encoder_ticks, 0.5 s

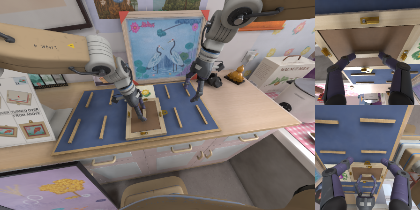R joints 137 25 -127 94 -60 41 -19, 436 -210 145, 0 17 -98, -100 2 0, 68, tips 0 -43 146, 0 41 146. L joints 119 -1 -122 79 -42 32 0, 439 -3 49, -1 -30 -95, 100 -3 -1, 56, tips 0 35 146, 0 -37 146. Torso joints 377. Base. Head -10 47. Camera 114 -15 445, 67 -12 -73, -17 -99 0
3608,2330,605,3113,1365,2517,1829,68,0,-43,146,0,41,146,3399,2032,661,2951,1571,2413,2052,56,0,35,146,0,-37,146,377,0,0,2048,1937,2583

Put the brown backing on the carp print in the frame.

3608,2330,605,3113,1365,2517,1829,68,0,-43,146,0,42,147,3399,2032,660,2949,1571,2415,2051,68,0,42,146,0,-42,146,377,0,0,2048,1938,2582
